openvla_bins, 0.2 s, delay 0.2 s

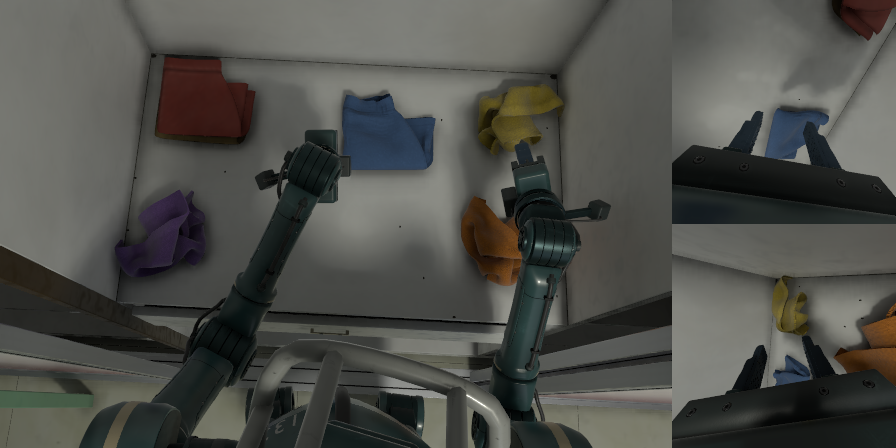R 303 -93 1042, 10 -57 82, 30 80 52, 50. L -14 -102 1102, 8 -13 99, -1 -99 -13, 57. Base. Camera 1916, 1 -27 -96

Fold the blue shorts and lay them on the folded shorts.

128 128 128 128 128 128 116 147 126 136 123 130 127 120 128 128 128
